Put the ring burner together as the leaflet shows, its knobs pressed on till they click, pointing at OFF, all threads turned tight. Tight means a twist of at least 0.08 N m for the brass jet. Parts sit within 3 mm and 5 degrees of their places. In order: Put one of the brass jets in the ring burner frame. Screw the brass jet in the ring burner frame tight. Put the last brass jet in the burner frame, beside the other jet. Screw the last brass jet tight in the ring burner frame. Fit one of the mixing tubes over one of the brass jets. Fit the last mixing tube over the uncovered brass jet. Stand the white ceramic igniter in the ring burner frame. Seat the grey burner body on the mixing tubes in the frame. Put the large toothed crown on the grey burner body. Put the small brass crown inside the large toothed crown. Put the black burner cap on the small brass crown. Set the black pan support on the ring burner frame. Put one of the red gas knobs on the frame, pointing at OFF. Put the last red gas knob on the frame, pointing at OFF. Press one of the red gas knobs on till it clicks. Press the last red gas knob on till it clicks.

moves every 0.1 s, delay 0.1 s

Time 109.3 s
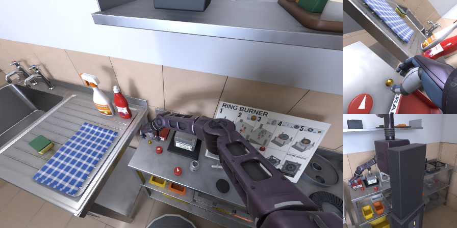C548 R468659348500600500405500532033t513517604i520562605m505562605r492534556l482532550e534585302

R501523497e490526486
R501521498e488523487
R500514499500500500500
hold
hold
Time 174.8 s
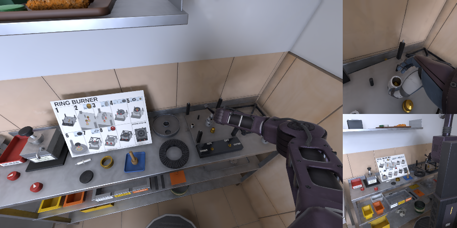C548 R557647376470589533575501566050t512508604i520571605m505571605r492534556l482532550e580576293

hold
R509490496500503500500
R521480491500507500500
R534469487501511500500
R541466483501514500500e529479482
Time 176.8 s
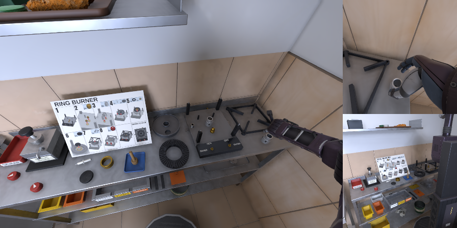C548 R632649349502588547600500496053t512506604i520573605m505572605r492534556l482532550e601574273

hold
R499500499500501499500
hold
hold
R499499499
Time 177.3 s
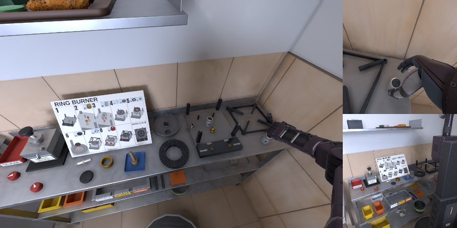C548 R633652349504588547600500493053t512506604i520573605m505572605r492534556l482532550e599577274

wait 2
R499508499
R499516499
R498523499
R498523499
R499522499
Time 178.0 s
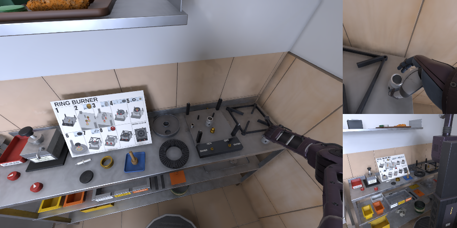C548 R633658349503588547600500493053t512506604i520573605m505573605r492534556l482532550e597580275

R499518499
R499511499
hold
R499500499500500500500
Rt500506500i500495500m500495500
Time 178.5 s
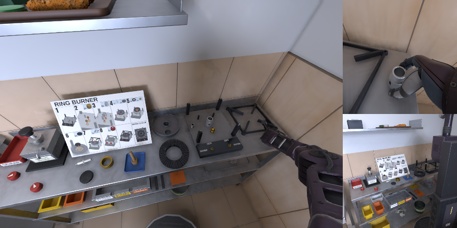C548 R634665349504588547600500493053t512506604i520573605m505573605r492534556l482532550e592587278

hold
R499498499i500495500m500495500
Rt500504500i500495500m500495500
Rt500504500i500495500m500495500
R499499499t500504500i500495500m500496500
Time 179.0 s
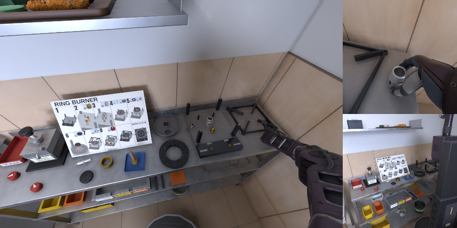C548 R633665349503588547600500493040t512513604i520566605m505566605r492534556l482532550e592587278

Rt500501500i500495500m500496500
Rt500504500i500498500m500499500
Rt501512498i499495499m500496499r500500498l500500498
Rt502520496i499493498m500493498l501500498
Rt502520496i499491498m500492498r500500497
Rt502520495i499489498m500490497l501501498
Rr500500498l501500498
Rr500500498l500500498
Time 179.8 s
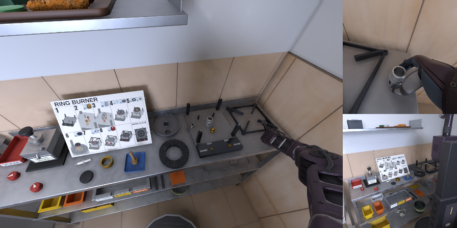C548 R633665349503588547600500493035t513516604i520563605m505563605r492534553l483532548e592587278

Rr500500498l500500498
hold
R498491499r500500498l500500498
R497476498e517477493
R493461494500498500500r499500498l500501498
R484452486500495500500
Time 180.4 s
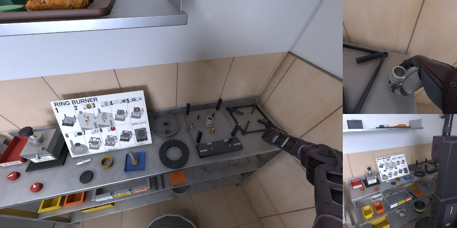C548 R633660349503588547600500493035t513516604i520563605m505563605r492534549l482533544e594584276

R475449480500492500500
R469448478500490500500t501519496r500501499l500501499
R463452481500490500500
R456458486500489500500
R448468492500489501500
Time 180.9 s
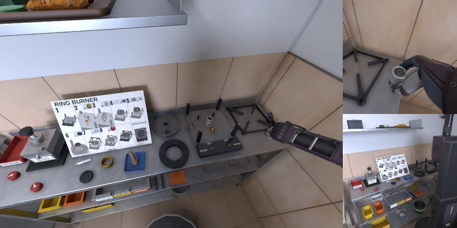C548 R620638341498588547600499506035t512515604i520563605m505563605r492535548l482535543e608567262

R442478499500489501500r500501499e501491501
R438488505500490500500
R437497510500490500500
R438504514500490500500
R441508518500490500500
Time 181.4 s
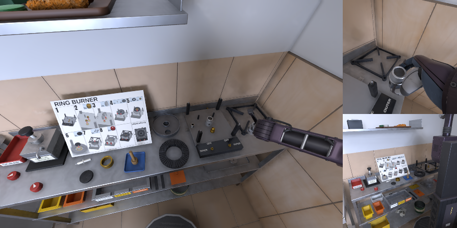C548 R593630342490588546597500523035t512515604i520562605m505563605r492536547l482535543e608564263

R444514522500490500500e476512536
R448519527500490500500e472513537
R451523530500490500500e468514537
R455526532500491500500
R463526528500492500500t503520495
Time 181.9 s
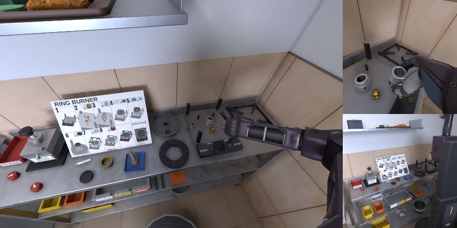C548 R570637352483588544593500537035t512515604i520562605m505563605r492536547l482535543e597571280

R474525520500494500500
R485519511
R494510503
hold
hold
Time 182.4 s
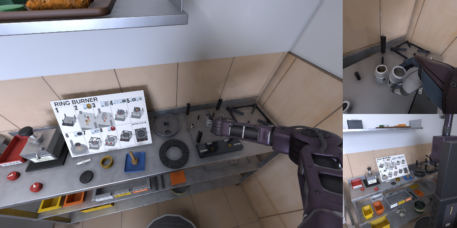C548 R559648361480589542590500544035t513515604i520563605m505563605r492536547l482535543e586578288

hold
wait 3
R500504499
R500510499
R500515499
R499516500
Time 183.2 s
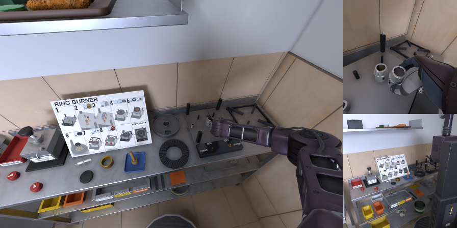C548 R560650361480588542590500544035t513515604i520563605m505563605r492536547l482535543e586579288

R499515499
R499513499e494505502
R499511499
R499510499t501520496m500491498
R499507499
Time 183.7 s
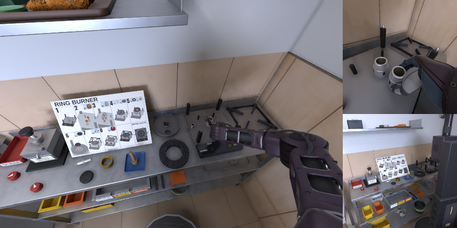C548 R560658361480588542590500544035t513515604i520563605m505563605r492536547l482535543e583583288

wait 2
R499500499t501515497i499492499m500493498
Rt500505499i500497499m500498499
Rt500499500i500501500m500501500
Rt500497500i500503500m500503500
Rt500495500i500505500m500505500
Rt500493500i499508500m500508500r500500503l500500502
Rt500495500i499505500m500505500r500499503l500499503
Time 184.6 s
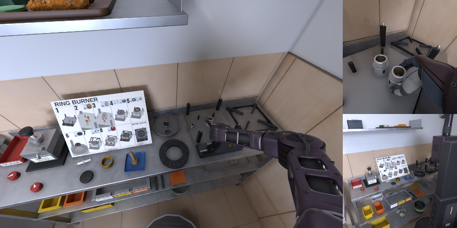C548 R560659361480588542590500544041t513512605i521566605m506566605r492536547l482535543e582584288

Rt500498500r500498506l500498505
Rr500500504l500499503
Rr500500503
R499498499r500500502l501500501
hold
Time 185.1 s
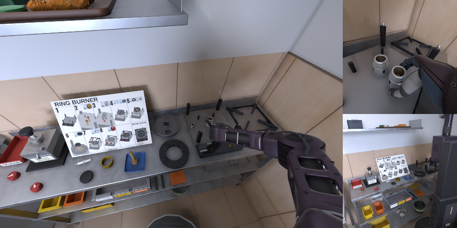C548 R560659361480588542590500544050t513508605i520571605m506571605r492535553l482533547e582584288

R499496499r500500502l500500501
R499487499r500500501l500500501
R499477500l500500501
R500471500l500500501
R499474499l500500501
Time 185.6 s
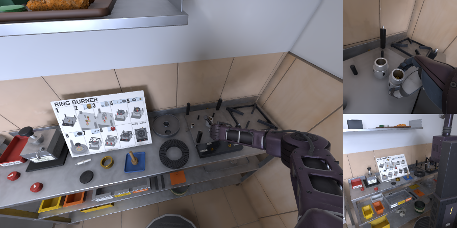C548 R560655361480588542590500544050t513508605i520571605m506571605r492534555l482533549e584582288

R499482499
hold
hold
hold
hold
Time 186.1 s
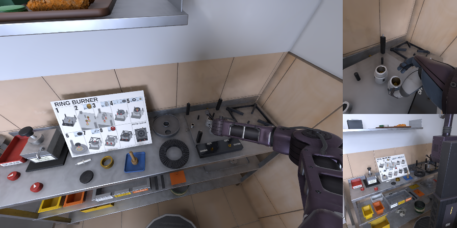C548 R560648361480588542590500544050t513508605i520571605m506571605r492534555l482533550e586578288

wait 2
R498491493497495498500e506488500
R497484486494491496500e512483496
R496483474492487494500e517481492
R495490464491486493500e518486488
R494495457491485492500e517488487
